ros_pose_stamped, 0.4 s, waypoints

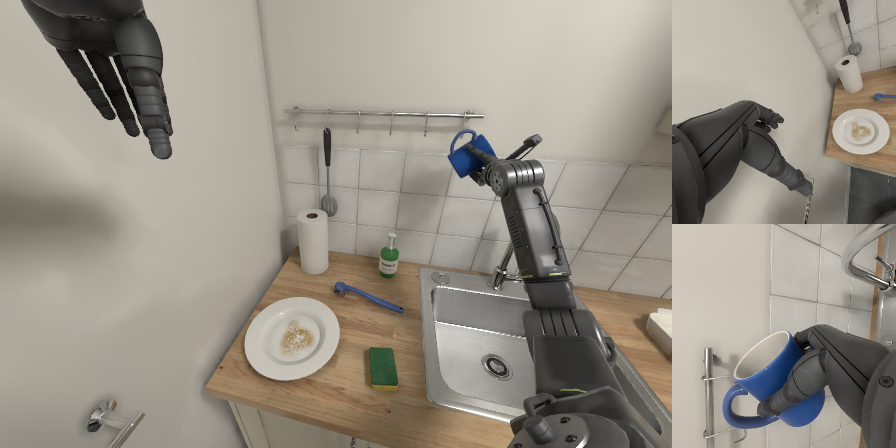R 511 -725 479, 95 -21 24, -1 -78 -63, 71, tips 12 -7 104, 17 77 105, 3 77 105, -10 77 102, -23 74 92. L 410 -40 619, 0 0 -100, -100 0 0, 81, tips 13 10 103, 18 -89 104, 3 -90 105, -11 -90 102, -24 -88 86. Camera 130 -51 663, 74 -45 -50, -52 -85 0
right_pose: {position: {x: 0.5109, y: -0.7246, z: 0.4788}, orientation: {x: -0.553, y: 0.274, z: -0.763, w: 0.192}}
right_gripper: {position: 0.0713}
right_thumb: {thumb_x: 0.0122, thumb_y: -0.0070, thumb_z: 0.1038}
right_index: {index_x: 0.0173, index_y: 0.0768, index_z: 0.1054}
right_middle: {middle_x: 0.0033, middle_y: 0.0770, middle_z: 0.1052}
right_ring: {ring_x: -0.0102, ring_y: 0.0768, ring_z: 0.1024}
right_little: {little_x: -0.0230, little_y: 0.0735, little_z: 0.0922}
left_pose: {position: {x: 0.4099, y: -0.0396, z: 0.6193}, orientation: {x: -0.707, y: 0.707, z: 0.002, w: 0.000}}
left_gripper: {position: 0.0806}
left_thumb: {thumb_x: 0.0126, thumb_y: 0.0103, thumb_z: 0.1033}
left_index: {index_x: 0.0177, index_y: -0.0890, index_z: 0.1043}
left_middle: {middle_x: 0.0033, middle_y: -0.0895, middle_z: 0.1053}
left_ring: {ring_x: -0.0106, ring_y: -0.0901, ring_z: 0.1021}
left_little: {little_x: -0.0237, little_y: -0.0879, little_z: 0.0857}

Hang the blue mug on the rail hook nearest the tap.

right_pose: {position: {x: 0.5245, y: -0.7447, z: 0.4827}, orientation: {x: -0.561, y: 0.267, z: -0.762, w: 0.184}}
right_gripper: {position: 0.0561}
right_thumb: {thumb_x: 0.0132, thumb_y: 0.0260, thumb_z: 0.1048}
right_index: {index_x: 0.0175, index_y: 0.0540, index_z: 0.1041}
right_middle: {middle_x: 0.0036, middle_y: 0.0654, middle_z: 0.1041}
right_ring: {ring_x: -0.0093, ring_y: 0.0697, ring_z: 0.1024}
right_little: {little_x: -0.0229, little_y: 0.0729, little_z: 0.0923}
left_pose: {position: {x: 0.4095, y: -0.0392, z: 0.6193}, orientation: {x: -0.707, y: 0.707, z: 0.001, w: 0.000}}
